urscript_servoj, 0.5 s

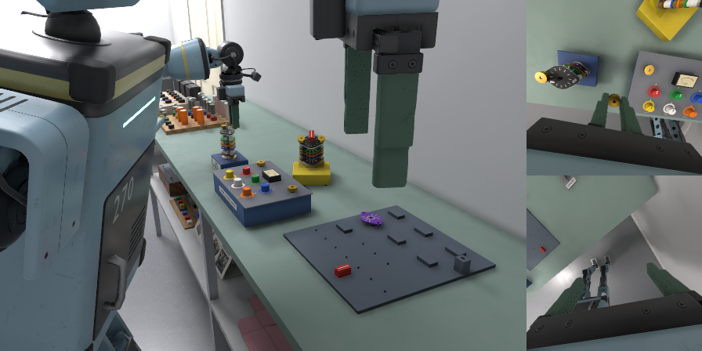R joints -2 139 35 99 137 -90 32, 397 -312 441, 0 0 -100, 0 -100 0, 110. L joints 110 114 -91 96 -91 95 1, 199 691 187, 0 -1 -100, 33 -94 1, 20. Torso joints 489. Base. Camera 325 -639 547, -3 93 -37, 100 2 -4
servoj([-0.0407, 2.4249, 0.6064, 1.7320, 2.3939, -1.5772, 0.5577]) # right
rq_move(0) # right
servoj([1.9250, 1.9978, -1.5837, 1.6764, -1.5957, 1.6583, 0.0161]) # left
rq_move(208) # left
set_torso([0.489])
set_base([0.000, 0.000, 0.0000])

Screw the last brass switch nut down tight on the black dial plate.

servoj([-0.0506, 2.4257, 0.6039, 1.7317, 2.3921, -1.5723, 0.5560]) # right
servoj([1.9256, 2.0004, -1.6133, 1.4160, -1.6176, 1.6170, -0.0822]) # left
rq_move(222) # left
set_torso([0.491])
set_base([0.000, 0.000, -0.0002])
